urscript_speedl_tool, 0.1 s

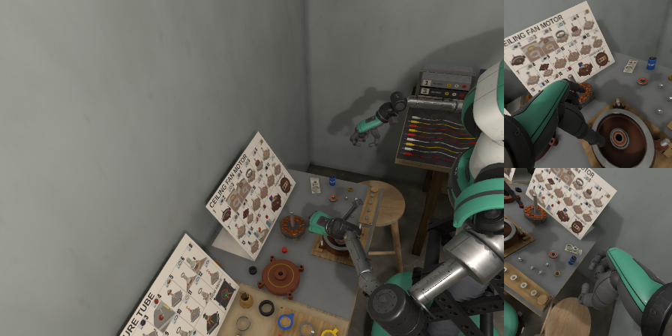R 310 1046 1126, -4 99 -16, -97 0 23, 17, tips 17 24 107, 17 69 108, 6 44 75, -10 40 66, -21 39 60. L 109 1131 822, 11 94 33, 77 13 -63, 72, tips 15 12 123, 15 -106 124, 6 -44 76, -10 -40 69, -21 -39 63. Base. Camera 1235, -9 70 71, 99 13 0

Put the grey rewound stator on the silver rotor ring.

speedl(in_tool([0.000, 0.000, 0.000, 0.00, 0.00, 0.00]), a=5) # right
rq_move(210) # right
set_thumb([0.000, 0.000, 0.000]) # right
set_index([0.000, 0.000, 0.000]) # right
set_middle([0.000, 0.000, 0.000]) # right
set_ring([0.000, 0.000, 0.000]) # right
set_little([0.000, 0.000, 0.000]) # right
speedl(in_tool([0.000, 0.000, 0.000, 0.00, 0.00, 0.00]), a=5) # left
rq_move(64) # left
set_thumb([0.000, 0.000, 0.000]) # left
set_index([0.000, 0.000, 0.000]) # left
set_middle([0.000, 0.000, 0.000]) # left
set_ring([-0.008, 0.005, -0.019]) # left
set_little([0.000, 0.000, 0.000]) # left
set_base([0.000, 0.000, 0.00])
